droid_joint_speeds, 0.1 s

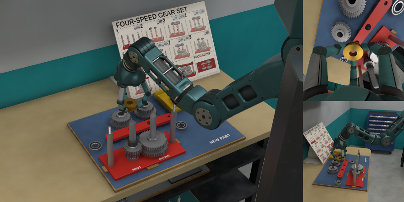R joints -52 34 83 -12 -79 -163, 425 413 129, 0 1 -100, -83 -55 -1, 46, tips 0 -32 152, 27 15 151, -27 15 151. Torso joints 758. Base. Camera -778 336 989, 82 0 -58, 2 -100 2

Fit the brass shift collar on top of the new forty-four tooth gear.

[-0.17, -0.25, 1.08, -0.22, -0.85, -0.03, 0.79, 0.000, 0.000, 0.000, 0.000, 0.000, 0.000, 0.000, 0.000, 0.000, 0.000, 0.000, 0.000, 0.00]
